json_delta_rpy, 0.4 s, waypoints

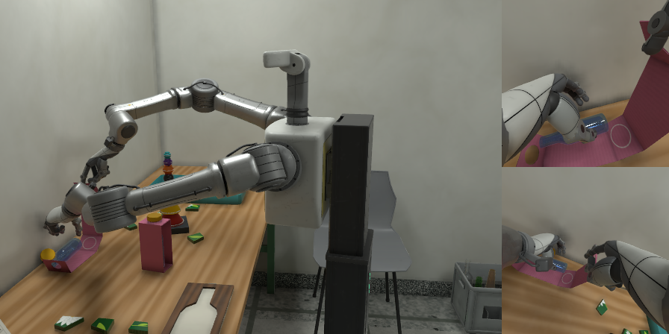R 733 22 1013, -10 7 -99, 99 -3 -10, 0, tips 27 85 102, 31 118 131, 5 44 70, -11 40 64. L 824 104 873, 14 -48 -86, -98 -21 -4, 59, tips 12 -13 134, 25 -89 135, 7 -89 135, -11 -43 71. Base. Camera -230 1355 1494, 29 -92 -26, -95 -30 -1

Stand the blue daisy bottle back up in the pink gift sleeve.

{"right": {"position": {"x": 0.1, "y": 0.1, "z": -0.1}, "thumb": {"thumb_x": 0.1, "thumb_y": -0.3, "thumb_z": 0.2}, "index": {"index_x": 0.0, "index_y": 0.6, "index_z": 0.1}, "middle": {"middle_x": 0.2, "middle_y": -0.2, "middle_z": -0.9}, "ring": {"ring_x": 0.0, "ring_y": 0.5, "ring_z": 0.5}}, "left": {"position": {"x": -4.3, "y": -0.8, "z": -44.7}, "grip": 0.58, "thumb": {"thumb_x": -0.2, "thumb_y": 0.1, "thumb_z": 0.0}, "index": {"index_x": 0.0, "index_y": -0.1, "index_z": 0.0}, "middle": {"middle_x": 0.0, "middle_y": -0.9, "middle_z": 0.5}, "ring": {"ring_x": 0.0, "ring_y": 0.0, "ring_z": -0.1}}}
